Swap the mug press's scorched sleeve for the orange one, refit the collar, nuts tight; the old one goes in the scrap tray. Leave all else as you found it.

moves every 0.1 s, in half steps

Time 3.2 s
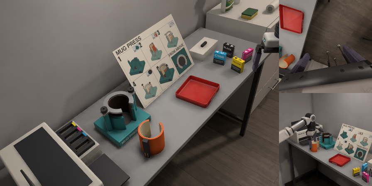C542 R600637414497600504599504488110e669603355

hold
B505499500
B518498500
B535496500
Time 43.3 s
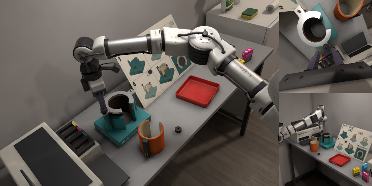C542 R448658410500600500539500408040e539601404

R500514500500502500497
R500528500500502500497
R502538499500504500500
R502538499
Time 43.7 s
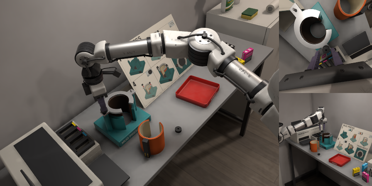C542 R448663410500600500537500407037e539603405

R503536498500502500500
R502532499500502500500
R502520499
hold
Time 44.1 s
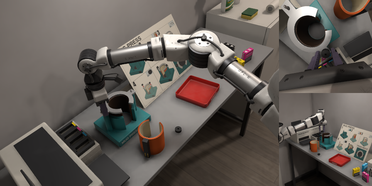C542 R448668410500600500536500407037e539606406

hold
R500500500500500500463
hold
hold
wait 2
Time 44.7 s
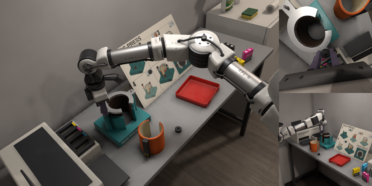C542 R448668410500600500536500407027e539606406

hold
hold
hold
R500500500500452500500
R500500500499404498500
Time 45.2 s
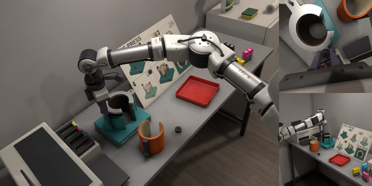C542 R448668410500600500554500416026e539606406

R500500500499378498500
R500500500499376498500
R500500500499376498500
R500500500499376498500
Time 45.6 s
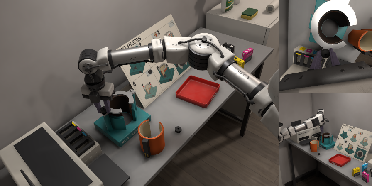C542 R448668410499600500599501487026e539609407

R500500500499376498500
R500500500501376497500
R500500500501376497500
R500500500501376497500
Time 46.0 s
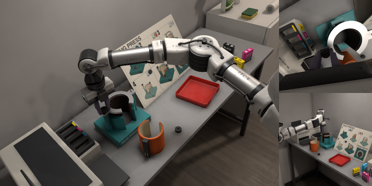C542 R448668410499600500575501567026e540611407

R500500500501376497500
R500500500501376497500
R500500500501376497500
R500500500501376497500
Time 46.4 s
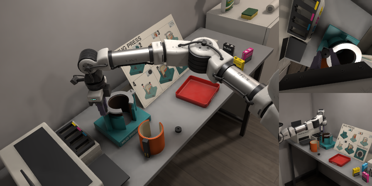C542 R448668410500600500498500600026e539612408

R500500500501376497500
R500500500499376498500
R500500500500376500500
R500500500499376498500
